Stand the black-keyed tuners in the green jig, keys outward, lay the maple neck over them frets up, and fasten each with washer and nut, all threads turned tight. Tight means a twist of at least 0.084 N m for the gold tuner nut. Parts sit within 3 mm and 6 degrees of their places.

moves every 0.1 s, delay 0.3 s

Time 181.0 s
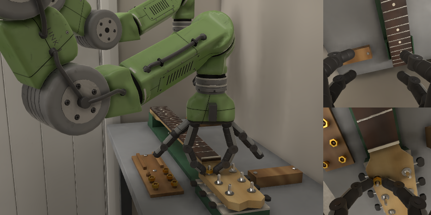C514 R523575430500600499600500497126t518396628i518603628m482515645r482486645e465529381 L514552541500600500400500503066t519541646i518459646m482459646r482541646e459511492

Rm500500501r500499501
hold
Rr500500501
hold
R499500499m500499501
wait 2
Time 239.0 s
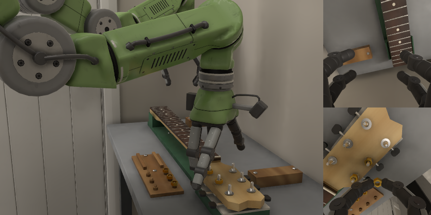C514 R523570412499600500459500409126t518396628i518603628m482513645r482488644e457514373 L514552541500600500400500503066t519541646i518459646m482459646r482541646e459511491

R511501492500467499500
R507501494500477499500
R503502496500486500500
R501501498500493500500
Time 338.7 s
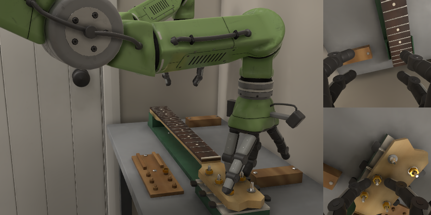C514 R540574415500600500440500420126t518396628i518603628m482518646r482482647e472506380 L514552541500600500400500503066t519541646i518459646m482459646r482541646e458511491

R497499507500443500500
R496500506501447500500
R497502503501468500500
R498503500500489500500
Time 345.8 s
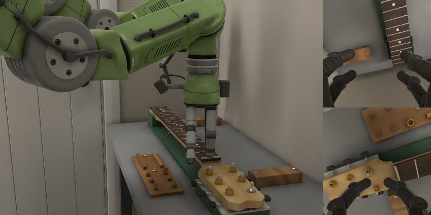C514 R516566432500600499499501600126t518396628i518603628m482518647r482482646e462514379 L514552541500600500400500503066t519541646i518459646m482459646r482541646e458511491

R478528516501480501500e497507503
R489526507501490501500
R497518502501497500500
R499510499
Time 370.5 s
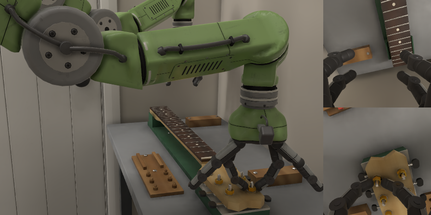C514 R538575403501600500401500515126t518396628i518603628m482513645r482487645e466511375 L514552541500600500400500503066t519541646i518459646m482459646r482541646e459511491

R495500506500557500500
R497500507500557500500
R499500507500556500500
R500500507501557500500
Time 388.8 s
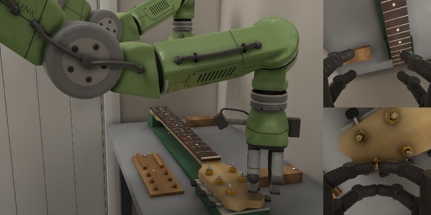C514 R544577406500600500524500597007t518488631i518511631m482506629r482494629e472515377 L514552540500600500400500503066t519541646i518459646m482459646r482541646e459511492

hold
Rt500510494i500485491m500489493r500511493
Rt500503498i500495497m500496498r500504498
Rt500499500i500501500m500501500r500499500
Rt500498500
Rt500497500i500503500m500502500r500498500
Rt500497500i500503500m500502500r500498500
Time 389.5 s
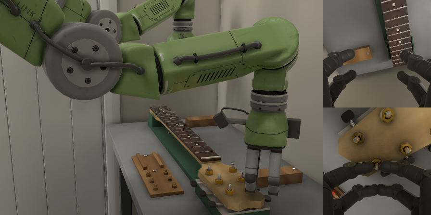C514 R544577406500600500530500595007t518488631i518511631m482506629r482494629e472516377 L514552541500600500400500503066t519541646i518459646m482459646r482541646e459511492

Rt500497500i500504500m500506500r500494500
Rt500499500i500502500m500506501r500494501
Rm500505501r500495501
Rt500501499m500503501r500497501
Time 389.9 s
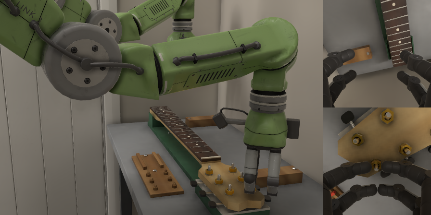C514 R543577406500600500530500595013t518485631i518514631m482508630r482492629e472516377 L514552541500600500400500503066t519541646i518459646m482459646r482541646e459511492

R500499499500499499500i500499499
R500498500500494499500
R499498502500487500500
R499498503500475500500
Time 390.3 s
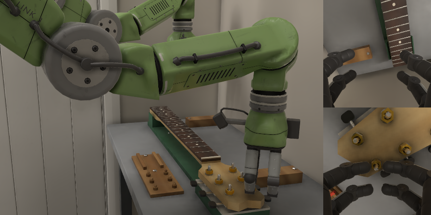C514 R544577406500600500530500595015t518485631i518515631m482514630r482486630e472516377 L514552541500600500400500503066t519541646i518459646m482459646r482541646e459511492

R500498505500464500500
R499499506500458500500
R498500505500458500500
R496501504500462500500
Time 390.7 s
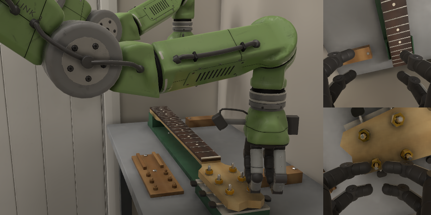C514 R544577407501600500501500600014t518485630i518515630m482514631r482486631e472515377 L514552541500600500400500503066t519541646i518459646m482459646r482541646e459511492

R497500503500468500500
R497500502500478500500
R498501501500488500500
R499501500500494500500
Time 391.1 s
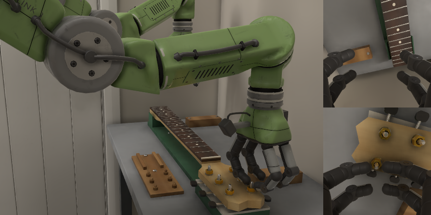C514 R543577410500600500444500583013t518485630i518514630m482514631r482486631e472514378 L514552541500600500400500503066t519541646i518459646m482459646r482541646e459511492

hold
hold
hold
Rt500505500i500496500m500495500r500505500
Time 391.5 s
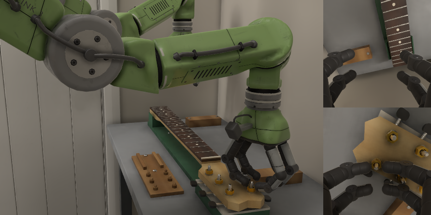C514 R543577410500600500431500572013t518485630i518514630m482514631r482486631e472513378 L514552541500600500400500503066t519541646i518459646m482459646r482541646e459511492

hold
Rt500505500i500495500m500495500r500505500
Rt500499500i500500501m500495500r500505500
Rm500495500r500505500
Ri500500499m500495500r500505500
Rt500504498i500493497m500496497r500504497
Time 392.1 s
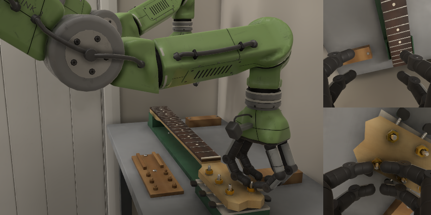C514 R543577410500600500431500572008t518488631i518512631m482510631r482490631e472513378 L514552541500600500400500503066t519541646i518459646m482459646r482541646e459511492

Rt500505497i500493496m500495496r500504496
R499499499500502500500t500506498i500492497m500495496r500505496
R500500498500505500500t500506497i500491495m500494496r500506496
R500500498501508500500t500507497i500490495
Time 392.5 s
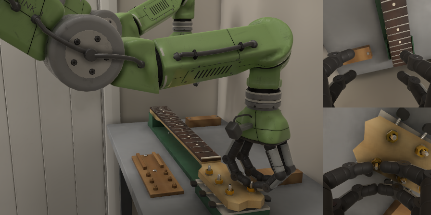C514 R543577410500600500431500572007t518488631i518511631m482506631r482494630e472513378 L514552541500600500400500503066t519541646i518459646m482459646r482541646e459511492

R500500498500511500500t500507496i500489494m500493496r500507496
R500500498500512500500i500488494r500508496
R500500498500512500500t500508495i500487493m500492495r500509495
R500500498500511499500e500499500
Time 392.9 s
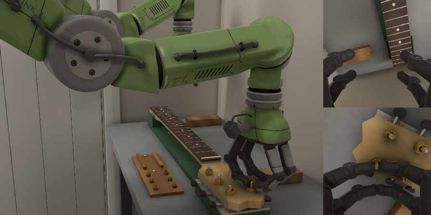C514 R543577410500600500438500578007t518488631i518512631m482506629r482494629e472514378 L514552541500600500400500503066t519541646i518459646m482459646r482541646e459511492

R500500498500511499500t501509495i500486492m500490494r500510494
R500500498500510500500t501510494i500485491m500489493r500511493
R500500498500510500500
R499500498500510500500t500511493i500484490m500488492r500512492
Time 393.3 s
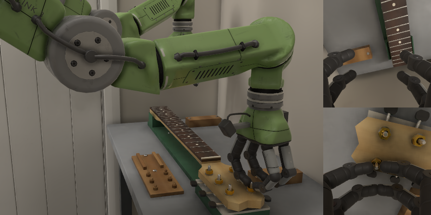C514 R543577409501600500452500588007t518488631i518511631m482506629r482494629e472514378 L514552541500600500400500503066t519541646i518459646m482459646r482541646e459511492

R499500498501509500500i500483489m500487492r500513492
R499500498501509500500t500512492i500482488m500486491r500514491
R499500498500509500500
R499500498500508500500t500513491i500481487m500485489r500515489
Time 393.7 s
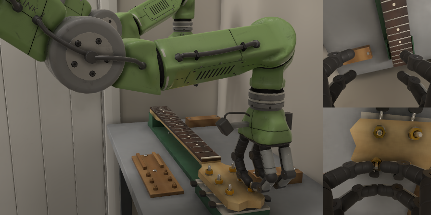C514 R544577409500600500466500594007t519488631i518511631m482506629r482494629e472514378 L514552541500600500400500503066t519541646i518459646m482459646r482541646e459511491

R499500498500508500500
R499500498500508500500t500514491i500480486m500484489r500516489
R499500498500508500500t500515490i500479485m500483488r500517488
R498500498500508499500
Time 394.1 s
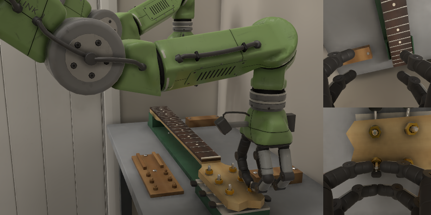C514 R544577408500600500476500597007t519488631i518511631m482506629r482494629e472514378 L514552540500600500400500503066t519541646i518459646m482459646r482541646e459511491

R498500498499507499500i500477484m500482487r500518487
R498500498499507500500t499516489i500477483m500481486r500519486
R498500498500507500500
R498500499501507500500t500517488i500475482m500480485r500520485
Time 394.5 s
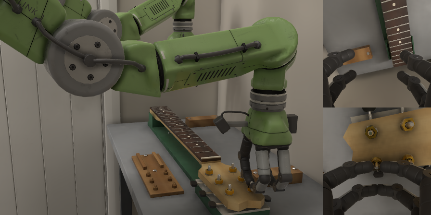C514 R544577408501600500489500599007t519488631i518511631m482506629r482494629e472515378 L514552541500600500400500503066t519541646i518459646m482459646r482541646e459511491

R499500499500506500500i500475481m500479484r500521484
R499500499500506500500
R499500499500506500500
R498500499500505500500
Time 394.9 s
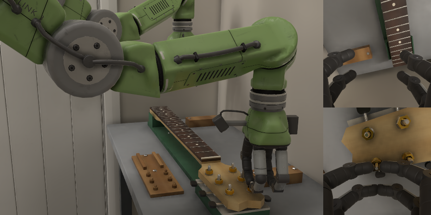C514 R544577407500600500499500600007t518488631i518511631m482506629r482494629e472515378 L514552541500600500400500503066t519541646i518459646m482459646r482541646e458511491

hold
hold
Rt500514490i500480486m500483488r500517488
Rt500505497i500492496m500494496r500506496
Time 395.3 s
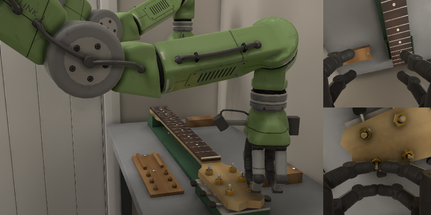C514 R544577407500600500506500600007t519489631i518511631m482506629r482494629e472515378 L514552541500600500400500503066t519541646i518459646m482459646r482541646e459511491

Rt500499500i500501500m500500501r500500501
Rt500498500m500501500r500499500
Rt500498500i500503500m500502500r500498500
Rt500497500i500503500m500503499r500498499
Rt500496500i500504500m500504500r500496500
Rt500498500i500502500m500506501r500494501
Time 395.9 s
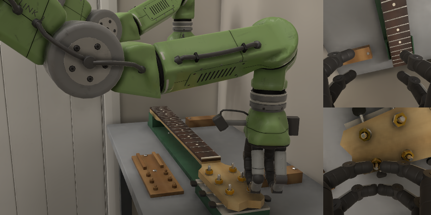C514 R544577407500600500506500600008t519488631i518512631m482507630r482493630e472515378 L514552541500600500400500503066t519541646i518459646m482459646r482541646e458511491

Rm500505501r500494501
Rt500501499i500500499
Rm500502500
R500497499
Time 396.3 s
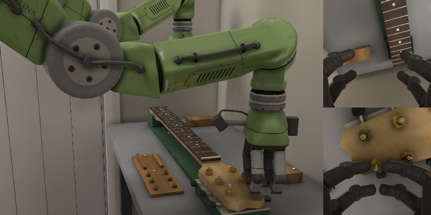C514 R544577407500600500506500600015t519484631i518515631m482511630r482490630e472515378 L514552541500600500400500503066t519541646i518459646m482459646r482541646e459511491

R499493499
R499487501500497500500
R498483506500490500500
R496485516500475500500
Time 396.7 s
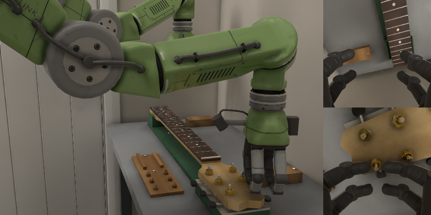C514 R544577407500600500506500600015t519485630i518515630m482514630r482486631e472515378 L514552541500600500400500503066t519541646i518459646m482459646r482541646e459511491

R494491526500461500500
R493500528500459500500
R493509523500464500500e503495508
R495514513501479500500
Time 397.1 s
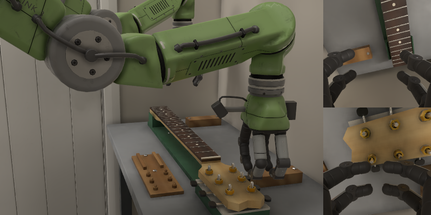C514 R543571411500600500487500599014t519485630i518515630m482514630r482485631e472513379 L514552540500600500400500503066t519541646i518459646m482459646r482541646e459511491

R498514504501493500500
R499511499
R499506498
R499502498
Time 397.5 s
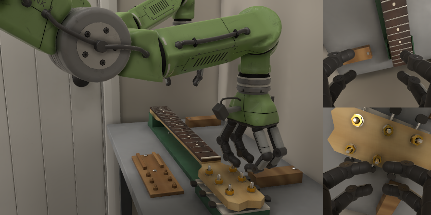C514 R541574421500600500441501581014t519485630i518515630m482514630r482485631e473511382 L514552541500600500400500503066t519541646i518459646m482459646r482541646e459511491

hold
R499500499
hold
Rt500503500i500497500m500497500r500503500
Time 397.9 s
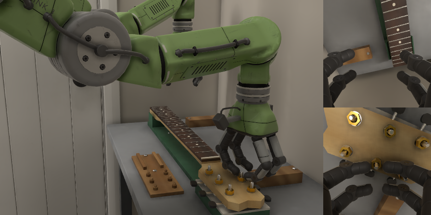C514 R541577421500600500440500580014t519485630i518515630m482514630r482485631e473512382 L514552541500600500400500503066t519541646i518459646m482459646r482541646e458511491

Rt500505500i500495500m500495500r500505500
hold
Rt500504500i500495500m500495500r500505500
Rt500499500i500499500m500495500r500505500
Rm500495500r500505500
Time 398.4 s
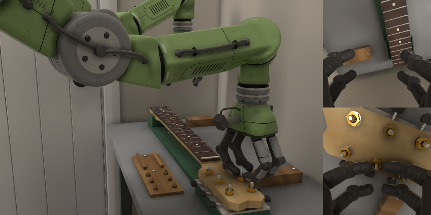C514 R541577421500600500440500580010t519487630i518513630m482512630r482488631e473513382 L514552541500600500400500503066t519541646i518459646m482459646r482541646e458511491

Rt500503498i500495497m500497498r500503498
Rt500507496i500490494m500493494r500508494
R500499499500501500500t500506497i500492495m500495495r500506495
R500500498500506500500t500507496i500490495m500494496r500506496
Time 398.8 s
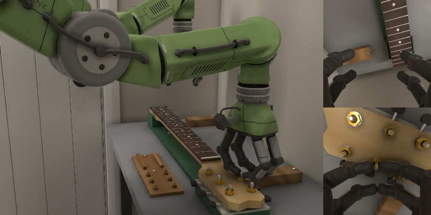C514 R541577421500600500440500580008t519488631i518511631m482507631r482493631e473512382 L514552541500600500400500503066t519541646i518459646m482459646r482541646e458511491

R501500497500513500500m500493497r500507497
R501499496500521500500i500489494m500492496r500507496
R501499495500526499500t499508495i500488493r500508495
R501500495500528499500i500487493m500491495r500509495
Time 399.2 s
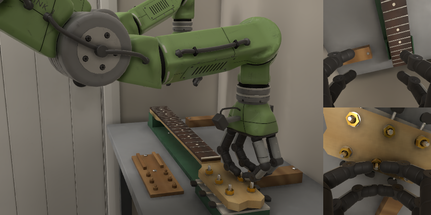C514 R541577421500600500443500582007t519488631i518511631m482506629r482494629e474513382 L514552541500600500400500503066t519541646i518459646m482459646r482541646e458511491

R500500495500528500500t500509495i500486492m500490494r500510494
R500500495500525500500
R499500496500522500500t500510494i500485490m500489493r500511493
R499500496500520500500t500511493i500484490m500488492r500512492
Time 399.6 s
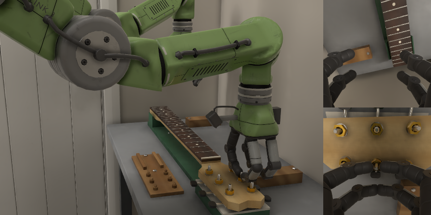C514 R541577419501600500471501596007t518488631i518511631m482506629r482494629e473514381 L514552541500600500400500503066t519541646i518459646m482459646r482541646e458511491

R499500497500518500500
R499500497500515500500t500512493i500482489m500487492r500513492
R498500497500513500500t500512492i500482488m500487491r500514491
R499500498500508500500t500513492i500481487m500486491r500514490
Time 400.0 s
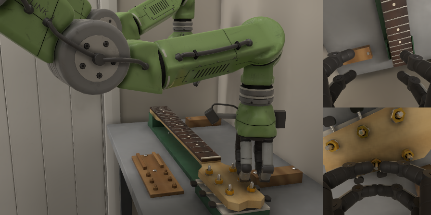C514 R542577418500600500508500600007t518488631i518511631m482505629r482494629e473515381 L514552541500600500400500503066t519541646i518459646m482459646r482541646e459511491

R499500499
Rt500514491i500479486m500485490r500516489
Ri500479485m500484489
Rt500511493i500483489m500487492r500513491
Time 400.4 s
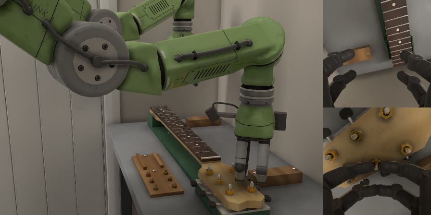C514 R541577417500600500530500595007t518488631i518511631m482505629r482495629e473516381 L514552541500600500400500503066t519541646i518459646m482459646r482541646e459511491

Rt500504498i500494497m500495498r500505498
Rt500499500i500501500m500501500r500499500
Rt500498500
Rt500497500i500503500m500502499r500498499
Rt500497500i500503500m500502499r500498499
Rt500497500i500504500m500506500r500494500
Rt500499499i500502499m500506501r500494501
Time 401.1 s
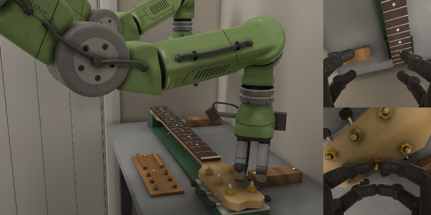C514 R541577417500600500530501595008t518488631i518511631m482507629r482493630e473516381 L514552541500600500400500503066t519541646i518459646m482459646r482541646e458511491

Rm500505502
Rr500497501
R499499499500499499500t500501500m500502501
R499498500500494499500
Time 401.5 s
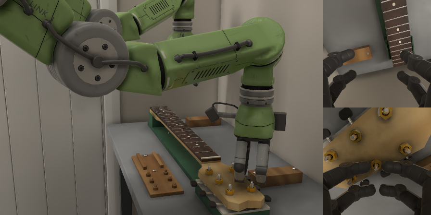C514 R541577417500600499530501595015t518484631i518515631m482511629r482489629e473516381 L514552541500600500400500503066t519541646i518459646m482459646r482541646e458511491

R500497501500487500500
R500498503500476501500
R499499505500465500500
R499499505501459500500
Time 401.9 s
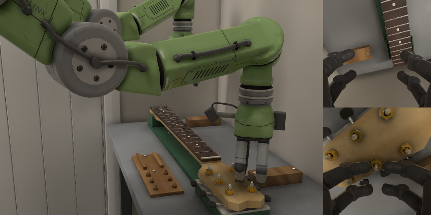C514 R541577417501600499526500597014t518485630i518515630m482514630r482486630e473516381 L514552541500600500400500503066t519541646i518459646m482459646r482541646e458511491

R497499505501458500500
R496501505500462500500
R497501504500469500500e501493502
R498500502500479500500
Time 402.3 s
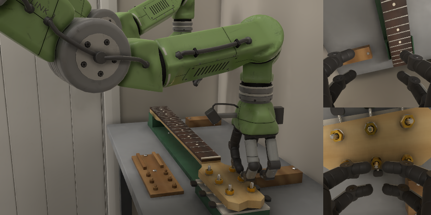C514 R542576419500600500478500598013t518485630i518514630m482515630r482486630e474514381 L514552541500600500400500503066t519541646i518459646m482459646r482541646e458511491

R498501500500487500500
hold
hold
R499499499500500499500
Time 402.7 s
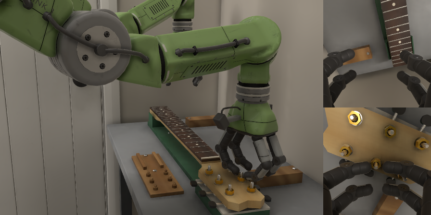C514 R540577421500600500436500577014t518485630i518515630m482515630r482486630e474512382 L514552541500600500400500503066t519541646i518459646m482459646r482541646e458511491

hold
hold
R500500499t500503500i500498500m500497500r500502500
Rt500505500i500496500m500495500r500504500
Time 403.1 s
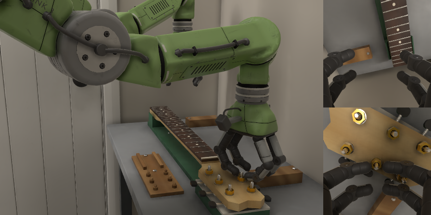C514 R540577421500600500432500574014t518485630i518515630m482515630r482486630e473512382 L514552541500600500400500503066t519541646i518459646m482459646r482541646e458511491

Rt500505500r500505500
Rt500501500i500496500m500495500r500505500
Rt500498500i500500501m500495500r500505500
Rm500495500r500505500
